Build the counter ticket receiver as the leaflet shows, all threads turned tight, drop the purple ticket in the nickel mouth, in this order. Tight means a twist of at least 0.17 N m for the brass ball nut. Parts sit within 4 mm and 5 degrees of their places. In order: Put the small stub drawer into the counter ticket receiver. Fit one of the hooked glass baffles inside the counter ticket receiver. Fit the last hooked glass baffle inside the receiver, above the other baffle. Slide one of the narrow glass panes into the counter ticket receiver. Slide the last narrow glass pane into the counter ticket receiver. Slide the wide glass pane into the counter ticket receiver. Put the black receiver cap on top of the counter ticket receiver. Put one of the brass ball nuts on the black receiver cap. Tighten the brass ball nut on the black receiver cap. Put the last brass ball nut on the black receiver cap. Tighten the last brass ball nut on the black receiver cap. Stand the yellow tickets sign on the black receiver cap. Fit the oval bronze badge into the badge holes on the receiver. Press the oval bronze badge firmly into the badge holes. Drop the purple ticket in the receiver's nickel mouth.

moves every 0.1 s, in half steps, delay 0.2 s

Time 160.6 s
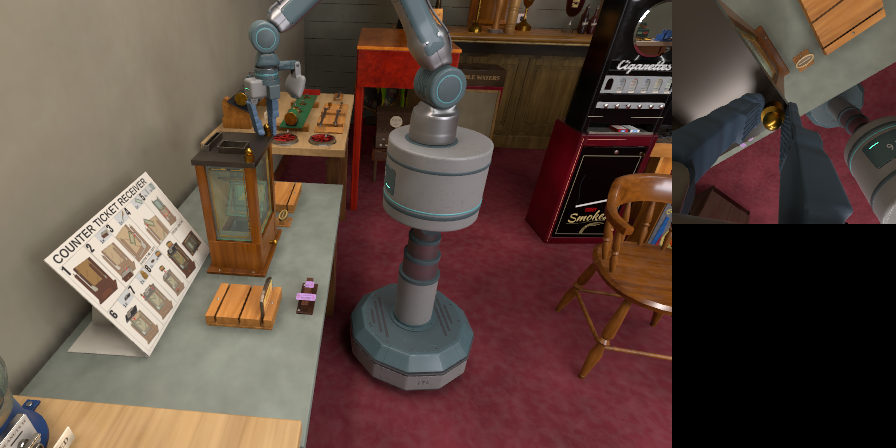C531 R459594533501600500583499556024e535477555

R504498493499582502500
R502498490499604502500
R501498488500614502500
R498498488500614502500
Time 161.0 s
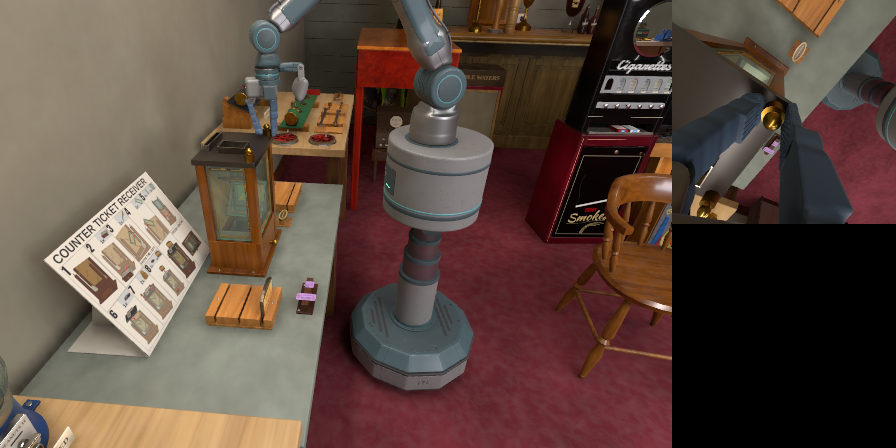C531 R459594532501600500600499502024e535477555

R496498489498614502500
R493498490499614503500
R491498491500614503500
R490498493500614503500
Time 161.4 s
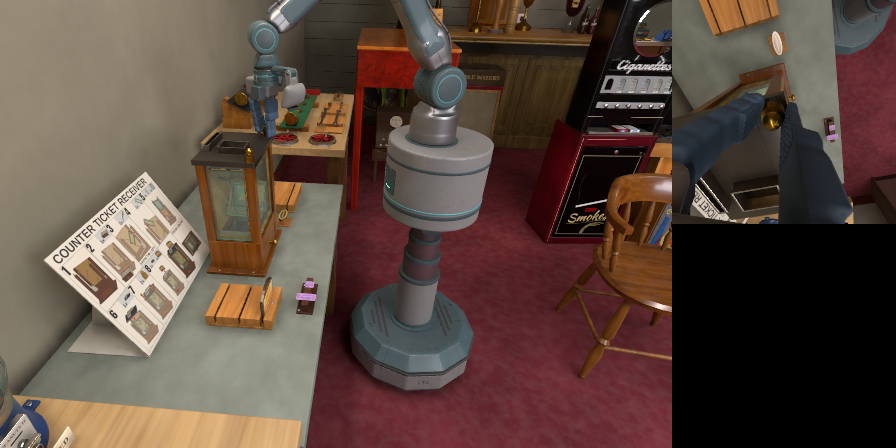C531 R458594529501600500567499425024e534477554

R489498496499614502500
R488498498499614502500
R488498501500614502500
R488498504500614500500
